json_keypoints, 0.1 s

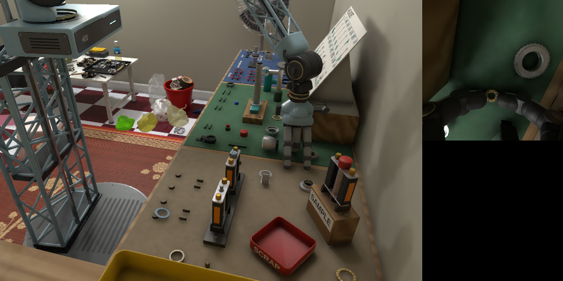R 796 1 766, 0 -1 -100, 7 -100 1, 13, tips 0 -20 157, 30 118 163, 0 16 159, -30 118 162. Base. Camera 635 -916 1359, -10 84 -54, 99 12 0
{"arm": {"points": [796.1, 2.1, 885.7, 795.0, 17.6, 765.6, 797.4, -15.4, 765.9], "thumb": [0.0, -20.4, 157.5], "index": [30.3, 118.0, 162.8], "middle": [0.0, 16.0, 159.4], "ring": [-30.3, 117.5, 162.5]}, "base": [0.0, 0.0, 0.000]}

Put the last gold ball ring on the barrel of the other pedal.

{"arm": {"points": [795.6, 2.2, 886.1, 794.6, 12.1, 766.1, 796.1, -7.8, 766.1], "thumb": [0.0, -17.6, 156.5], "index": [30.3, 110.7, 168.2], "middle": [0.0, 12.2, 158.0], "ring": [-30.3, 109.5, 168.0]}, "base": [0.1, 0.0, 0.000]}
